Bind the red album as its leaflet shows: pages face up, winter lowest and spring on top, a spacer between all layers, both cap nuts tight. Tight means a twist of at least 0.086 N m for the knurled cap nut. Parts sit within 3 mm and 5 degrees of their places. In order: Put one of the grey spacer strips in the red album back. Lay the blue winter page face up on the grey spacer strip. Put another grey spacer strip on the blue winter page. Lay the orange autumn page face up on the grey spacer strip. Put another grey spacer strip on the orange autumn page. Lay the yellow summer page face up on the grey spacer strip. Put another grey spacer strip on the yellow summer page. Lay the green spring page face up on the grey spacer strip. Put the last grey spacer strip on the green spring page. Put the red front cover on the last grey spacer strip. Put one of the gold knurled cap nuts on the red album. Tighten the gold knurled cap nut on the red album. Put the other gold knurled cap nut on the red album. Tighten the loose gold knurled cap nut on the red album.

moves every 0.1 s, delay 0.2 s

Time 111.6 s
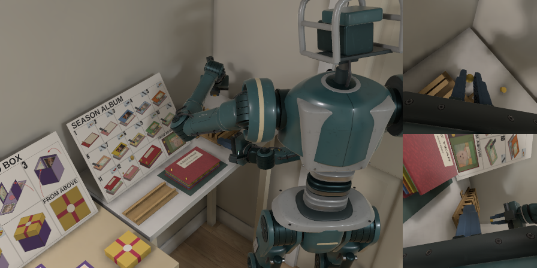C538 R514777590429518568487402512000e626753562 L514770656503584554600500494015e485735558

L527498462
L525498465
L520498473499500501500
L514499482
L507500491
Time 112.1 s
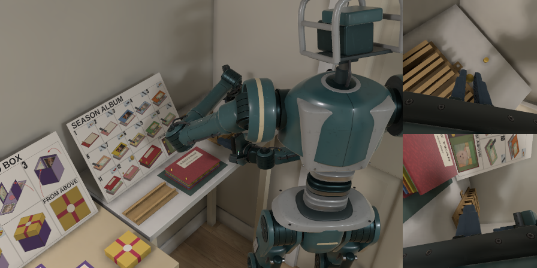C538 R514776590429518568487402512000e626753562 L529767635503584554600500494015e481739549

L502501497
hold
hold
B500500501
B498498511
B494494528
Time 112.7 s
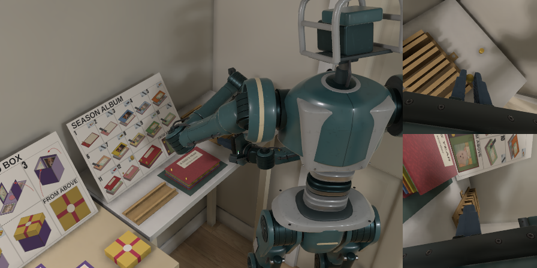C538 R514776590429518568487402512000e626753562 L532767630503585553600501494015e482740548

B490489545
B488487554
B488488554
B490490546
B493493531
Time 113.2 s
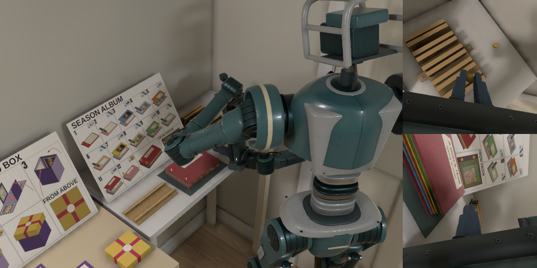C538 R509776576422518560486402511000e624753563 L522767619496585553600501506015e482740531

B497497513
hold
hold
hold
hold
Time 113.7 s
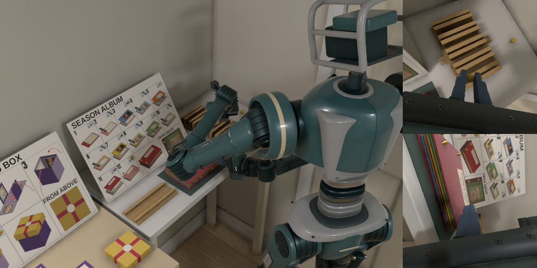C538 R506776565416518552485402509000e621753562 L515767609491585552599501515015e483740517

hold
L499500499
L494501492
L488502483
L481503472
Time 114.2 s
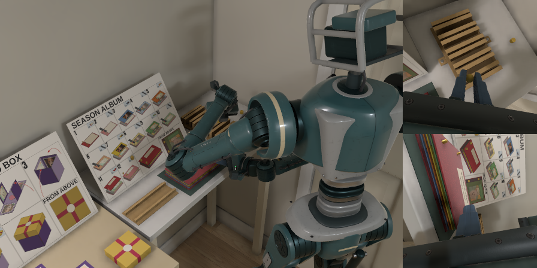C538 R506777565416518552485402509000e621753563 L514767609491585552599501515015e483740517

L475503465
L472504461
L471504460
L471505460
L471506460
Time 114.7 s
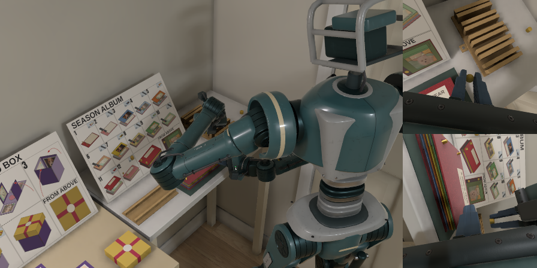C538 R506776565416518552485402509000e621753563 L502769591491585553599501515015e474731499

L473506463
L477506468
R500500501498500498500 L477507468500501500500e495410509
R500501501496500493500 L474508464
R500502501495500492500 L470507460
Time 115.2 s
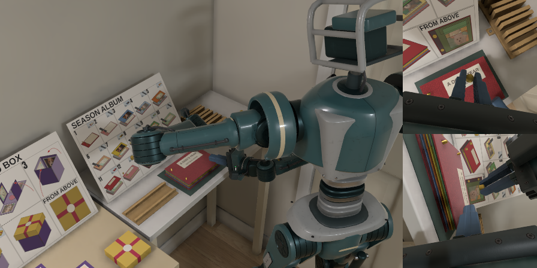C538 R506777565416518552484402510000e621753563 L488772571491585553599501515015e464694482

R500505500496500494500 L472508460e509474483
R500507500 L476508466e508490477
R500508500 L483507475e506498481
R500507500 L490505485e503499488
L496502494e501500495
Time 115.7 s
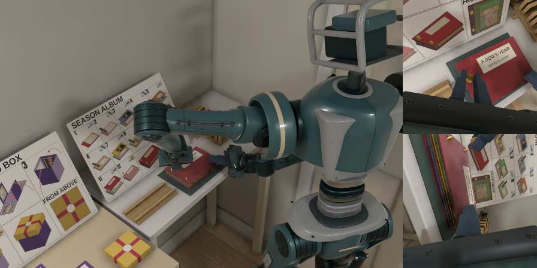C538 R506778566419529550475404515000e621753564 L475776553492584553599500514015e467670478

Le500501499
hold
hold
R500501500 L500502507500500499500
R500502500 L500503515e496512505
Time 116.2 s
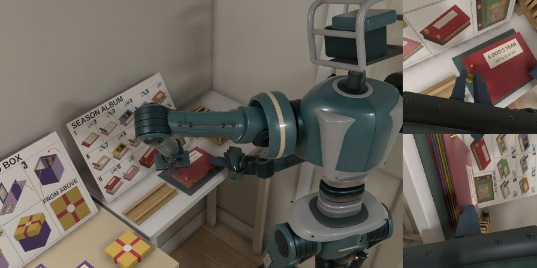C538 R506780566419529550475404515000e621753563 L472777549492585553599500514015e468670475

L499504518e495515504
L499504515e496515503
L499505509
L500506504
L500507501
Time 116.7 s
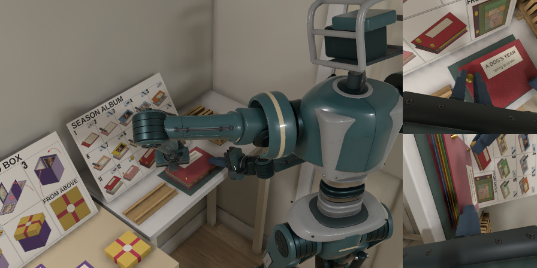C538 R506780566418529550475404515000e621753563 L472779556493585552599500514015e466676477

L500507500
L500505500
hold
hold
L500501500500500500510
L500501500500500500508
